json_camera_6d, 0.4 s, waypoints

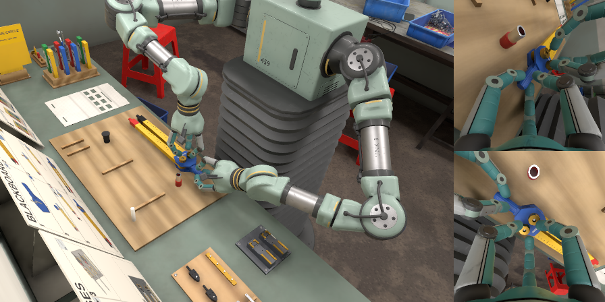R -120 -1 1062, -10 74 67, -80 -46 38, 26, tips 0 -21 147, 18 11 146, -18 11 146. L -75 63 1053, -69 -7 72, -27 -90 -35, 15, tips 0 15 147, 14 -8 147, -13 -7 147. Base. Camera 1586, 10 -74 -67
{"right": {"position": [-0.120, -0.001, 1.062], "rotation": [-0.589, 0.493, -0.640, -0.801, -0.459, 0.384], "gripper": 0.026, "thumb": [0.000, -0.021, 0.147], "index": [0.018, 0.011, 0.146], "middle": [-0.018, 0.011, 0.146]}, "left": {"position": [-0.075, 0.063, 1.053], "rotation": [-0.669, 0.439, -0.600, -0.275, -0.896, -0.349], "gripper": 0.015, "thumb": [0.000, 0.015, 0.147], "index": [0.014, -0.008, 0.147], "middle": [-0.013, -0.007, 0.147]}, "base": [0.000, 0.000, 0.000]}

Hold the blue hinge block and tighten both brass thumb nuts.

{"right": {"position": [-0.114, -0.003, 1.065], "rotation": [0.134, 0.672, -0.729, -0.986, 0.015, -0.167], "gripper": 0.026, "thumb": [0.000, -0.020, 0.147], "index": [0.018, 0.010, 0.147], "middle": [-0.018, 0.011, 0.146]}, "left": {"position": [-0.075, 0.066, 1.055], "rotation": [-0.668, 0.443, -0.598, -0.283, -0.894, -0.348], "gripper": 0.029, "thumb": [0.000, 0.015, 0.147], "index": [-0.026, -0.006, 0.120], "middle": [0.028, -0.009, 0.119]}, "base": [0.000, 0.000, 0.000]}
